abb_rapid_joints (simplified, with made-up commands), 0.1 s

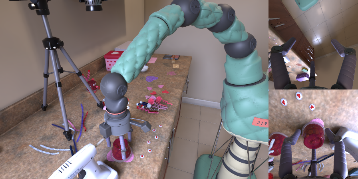R joints 35 36 19 60 -20 55 26, 537 -553 34, 0 0 -100, 77 63 0, 76. L joints -34 29 9 83 -17 72 41, 492 -63 292, 0 0 -100, 0 100 0, 102. Torso joints 295. Camera 877 -346 482, -80 -35 -48, -38 93 -4
T_ROB_R: MoveAbsJ [35.0,36.4,18.8,60.1,-20.1,54.7,26.0], v10, fine, tool0;
T_ROB_R: g_MoveTo 75.9;
T_ROB_L: MoveAbsJ [-34.2,29.2,8.5,82.9,-17.4,71.6,41.4], v10, fine, tool0;
T_ROB_L: g_MoveTo 102.0;
Set_torso [295.3];

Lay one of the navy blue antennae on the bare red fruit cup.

T_ROB_R: MoveAbsJ [34.3,34.3,18.1,60.8,-19.7,56.8,25.9], v100, fine, tool0;
T_ROB_L: MoveAbsJ [-34.2,29.2,8.5,83.0,-17.4,71.6,41.4], v10, fine, tool0;
